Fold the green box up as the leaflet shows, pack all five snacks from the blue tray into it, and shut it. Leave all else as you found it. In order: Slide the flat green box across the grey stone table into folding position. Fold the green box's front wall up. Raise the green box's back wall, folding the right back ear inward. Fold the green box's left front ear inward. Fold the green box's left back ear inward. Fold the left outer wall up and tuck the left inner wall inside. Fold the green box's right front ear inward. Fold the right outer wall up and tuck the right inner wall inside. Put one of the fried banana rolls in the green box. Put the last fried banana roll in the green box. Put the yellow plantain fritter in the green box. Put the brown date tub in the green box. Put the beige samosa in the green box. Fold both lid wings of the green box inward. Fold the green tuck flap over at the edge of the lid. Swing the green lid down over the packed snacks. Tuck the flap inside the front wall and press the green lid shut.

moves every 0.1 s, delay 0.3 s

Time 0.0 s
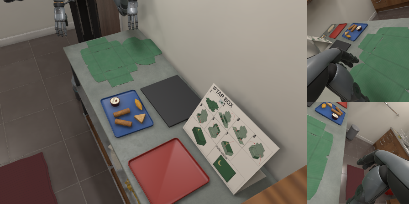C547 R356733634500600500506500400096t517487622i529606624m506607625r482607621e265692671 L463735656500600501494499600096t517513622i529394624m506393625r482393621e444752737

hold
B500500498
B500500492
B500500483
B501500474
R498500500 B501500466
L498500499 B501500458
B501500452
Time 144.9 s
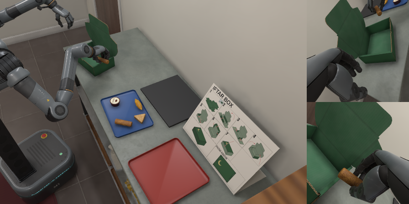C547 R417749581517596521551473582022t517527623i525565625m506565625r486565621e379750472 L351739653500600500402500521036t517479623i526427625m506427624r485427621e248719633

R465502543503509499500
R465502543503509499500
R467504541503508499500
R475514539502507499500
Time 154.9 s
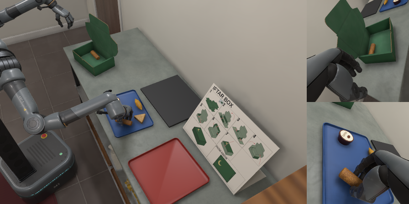C547 R460770476501600500526500596023t517527623i525567624m506566624r486565621e370732435 L351739653500600500402500521036t517479623i526427625m506427624r485427621e248719633

R485482540503505498500
R482491548503506498500
R481495549503506498500
R482496549504506498500
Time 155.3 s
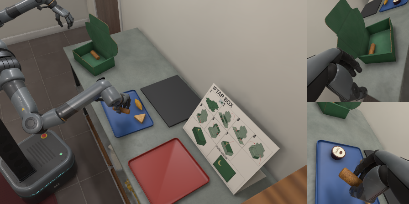C547 R456756487502600503530497595023t517527623i525567624m506566624r486565621e369731434 L350739653500600500402500521036t517479623i526427625m506427624r485427621e248719633

R481496550504506498500
R481496550504506498500
R482496549504506498500
R481496549504506498500
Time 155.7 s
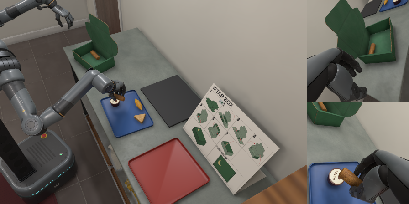C547 R448754508505600507539492592023t517527623i525567624m506566624r486565621e367735436 L350739653500600500402500521036t517479623i526427625m506427624r485427621e248719633

R481496549504506498500m500498499r500498499
R481496549504506497500
R481496549504505497500
R481496549504505498500
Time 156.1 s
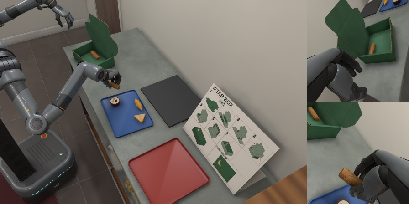C547 R440752530509599511547486587023t517527623i525567624m506566624r486565621e369739441 L350739653500600500402500521036t517479623i526427625m506427624r485427621e248719633

R482496549504506498500
R482496549504506498500
R481496549504506497500
R480497549503506497500
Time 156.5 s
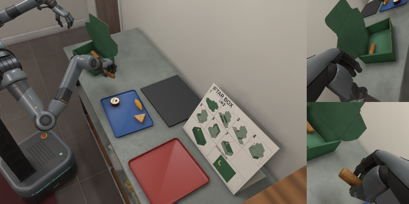C547 R432751551513598515554480582022t517527623i525566624m506565624r486564620e374744451 L350739653500600500402500521036t517479623i526427625m506427624r485427621e248719633

R478498548504506498500
R475499546504506498500
R472502544504507497500
R470503543505507497500
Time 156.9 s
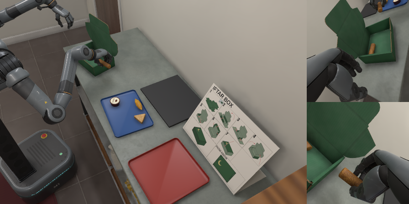C547 R423749573518597519560474575022t517527623i525566624m506565624r486564620e378749467 L350739653500600500402500521036t517479623i526427625m506427624r485427621e248719633

R471506541504507498500
R480518538503505498500
R492531532503504498500
R504541524
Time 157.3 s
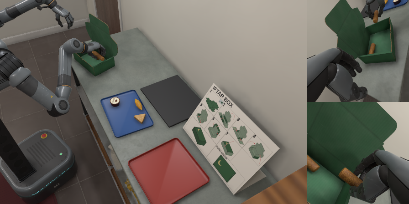C547 R411751592523595522567468567022t517527623i525566624m506565624r486564620e376754484 L350739653500600500402500521036t517479623i526427625m506427624r485427621e248719633

R513546517
R518548514
R517544512
R510522506
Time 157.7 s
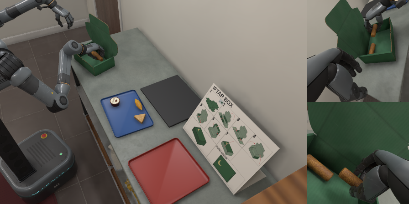C547 R411767604526594523569466564022t517527623i525566624m506565624r486564620e372757491 L350739653500600500402500521036t517479623i526427625m506427624r485427621e248719633

R502502499t501506499m500499500r500501500
R501500497
hold
hold
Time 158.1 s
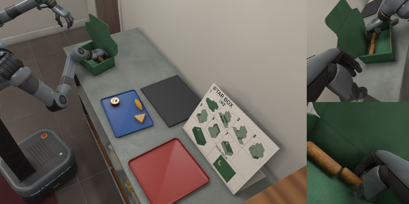C547 R415777607526594524569465564021t517528623i525567624m506566624r486565620e371757492 L350739653501600500402501521036t517479623i526427625m506427624r485427621e248719633

hold
Rt499504499i500496499
hold
hold
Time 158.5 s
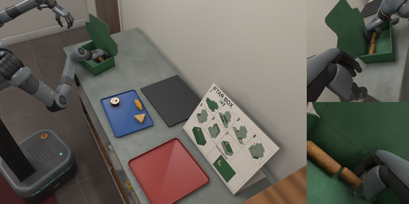C547 R415777607525594524569465564022t517528623i525567624m506566624r486565621e371757492 L350739653501600500402500521036t517479623i526427625m506427624r485427621e248719633

R501501499
hold
hold
hold
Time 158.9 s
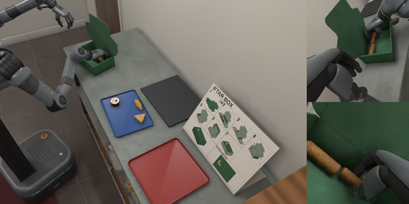C547 R415777607525594524569465564022t517528623i525567624m506566624r486565621e371757492 L350739653501600500402500521036t517479623i526427625m506427624r485427621e248719633

Rt500502500i500498500
Rt500499500i500499500m500499500
Ri500501500m500501500r500501500
Rt500498500i500502500m500502500r500502500
Rt500497500i500502500m500503500r500503500
Rt499496500i500502500m500503500r500503500
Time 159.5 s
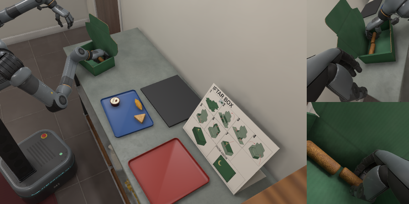C547 R415777607525594524569465564022t517528623i525567625m506566625r486565621e371757492 L350739653501600500402500521036t517479623i526427625m506427624r485427621e248719633

Rt499491501i501506500m500507500r499507500
Rt499489501m500508500
Rt499487502i500503500m500508500
Rt499487501m500506500
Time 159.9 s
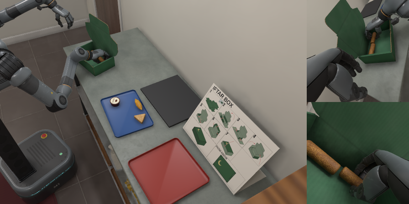C547 R415777606525594524569465563026t517528622i526571625m506569625r485569621e371757492 L350739653501600500402500521036t517479623i526427625m506427624r485427621e248719633

Rt499487501m500505500
Rt499487501
R502506501t499487501
R503511502t500487501
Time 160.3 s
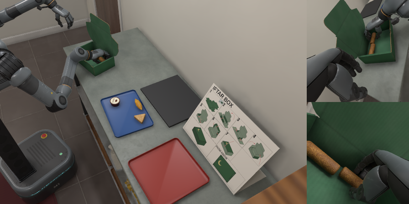C547 R415776606526594524569465563035t517523623i526575625m506574624r485574621e371757492 L350739653501600500402501521036t517479623i526427625m506427624r485427621e248719633

R499503499t500486501e503498498
R492483492
R486463487t499487501
R483450484t500505500i500498500m500499500
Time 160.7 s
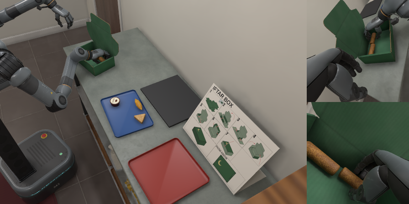C547 R415776606526594524569465563037t517522623i526575625m506575624r485574621e371757492 L350738652501600500402501521036t517479623i526427625m506427624r485427621e248719633

R487451479499500500500t500507500i500499500m500499500r500501500
R499459471498502502500i500501500r500502500
R513471464498504503500i500504500r500503500e508495484
R525484459497505504500m500501500r500503500e508494477
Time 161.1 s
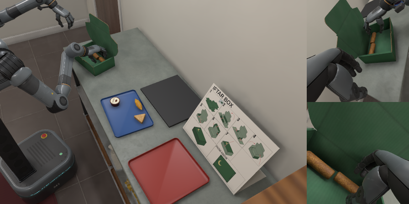C547 R409760601525594524569465564047t517512624i526574625m506578624r485574621e373756489 L350739653500600500402500521036t517479623i526427625m506427624r485427621e248719633

R532493457497505505500
R534496456497505505500i500501500
R534498456496505504500
R535502458496505504500
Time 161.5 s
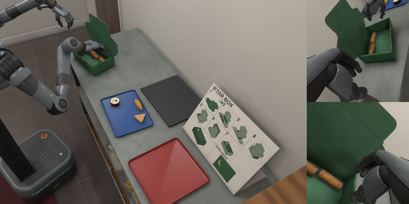C547 R416750585522596519574471561045t517516624i526577625m506578624r485578621e375754480 L351739653500600500402500521036t517479623i526427625m506427624r485427621e248719633

R535504459497505504500
R536506458497504504500
R536506459497504503500
R536506459497505503500
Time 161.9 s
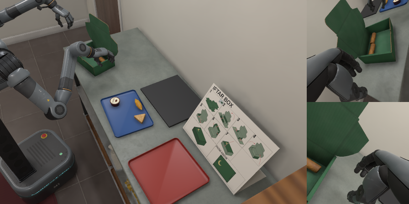C547 R431751566516598513580479556046t517516624i526578625m506578624r485578621e375752470 L350739653501600500402501521036t517479623i526427625m506427624r485427621e248719633

R535506459498505504500e503491483
R536506458498504504500
R536506458497504503500
R536507459497505503500
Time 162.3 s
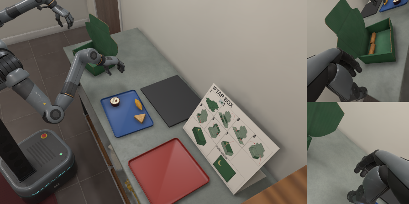C547 R447753548511599509584486552046t517516624i526578625m506578624r485578621e376749462 L350739653501600500402501521036t517479623i526427625m506427624r485427621e248719633

R536506459497505503500
R536506459497504503500
R536506459497504503500
R536506458497504504500
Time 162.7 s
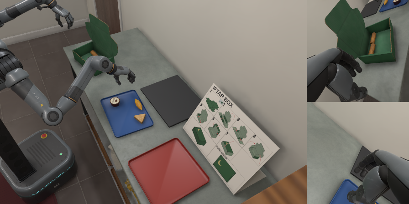C547 R462756529506600505588493546046t517516624i526578625m506578624r485578621e378745458 L350739653501600500402501521036t517479623i526427625m506427624r485427621e248719633

R527504468498503503500
R513501485
R502500497500501499500
hold
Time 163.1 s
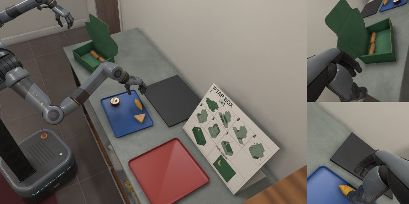C547 R478759511500600501591500541046t517516624i526578625m506578624r485578621e383739457 L351739653501600500402501521036t517479623i526427625m506427624r485427621e248719633

hold
hold
R500501500
hold
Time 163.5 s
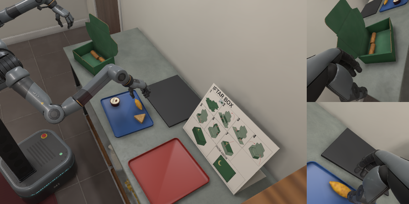C547 R479759510501600501591499541046t517516624i526578625m506578624r485578621e383740457 L350739653501600500402500521036t517479623i526427625m506427624r485427621e248719633

R499500501
hold
hold
hold
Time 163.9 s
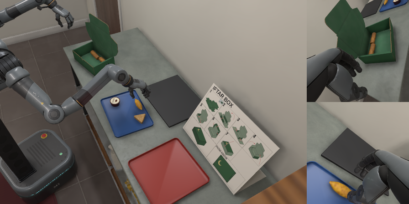C547 R479759510501600500591499540046t517516624i526578625m506578624r485578621e383740457 L350739653500600500402500521036t517479623i526427625m506427624r485427621e248719633

R500520502500498500500
R500538503500496500500t500503500i500497500m500497500r500498500
R498539501i500499500m500499500r500496500
R497526499t500507499i500496500m500498500
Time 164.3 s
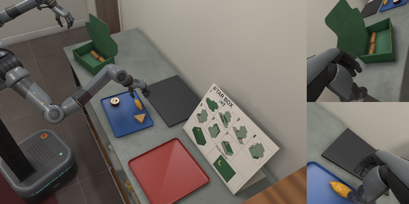C547 R479762510501600500591499541046t517516624i526578625m506578624r485578621e382740457 L350739653501600500402500521036t517479623i526427625m506427624r485427621e248719633

R494514498500500500500t500501500i500499500m500499500
R492505496t500504500i500497500m500498500
R492504496t500499500i500499500m500498500
R494506497t500499500
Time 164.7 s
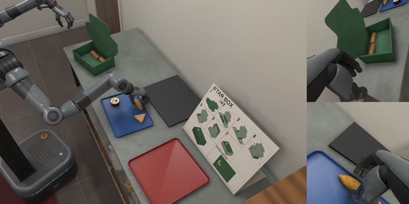C547 R478775510500600500590500544038t517521623i526574625m506576624r485574621e379744457 L351739653500600500402500521036t517479623i526427625m506427624r485427621e248719633

R496505499
R499502500
R500500500
Rt500503500i500497500m500497500r500498500
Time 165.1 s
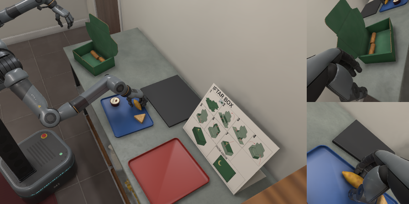C547 R475777509501600500590499543037t517520624i526573625m506574624r485574621e376745455 L350739653500600500402500521036t517479623i526427625m506427624r485427621e248719633

Rt500505500i500495500m500495500r500496500
Ri500495500m500495500r500496500
Rt500504500i500495500m500495500r500496500
Rt500504500i499495500m500495500r500496500
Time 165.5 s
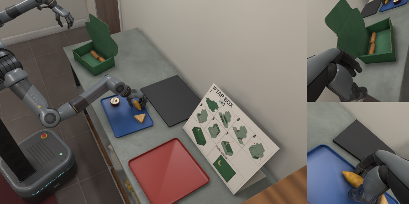C547 R475777509500600500590499543033t517522624i526571625m506572624r485572621e376745455 L350739653501600500402500521036t517479623i526427625m506427624r485427621e248719633

Rt500504500i499495500m500495500r500496500
Rt500502500i500499500m500500499r501493500
Rt501506498i500497499m500500499
Rt501507498
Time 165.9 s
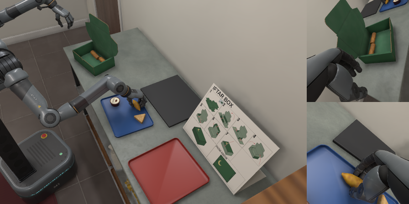C547 R475777509500600500590499543025t517525624i525566625m506567625r486567621e376745455 L350739653500600500402500521036t517479623i526427625m506427624r485427621e248719633

Rt500509498i500495499m500497500r500499500
hold
Rt500508499
hold
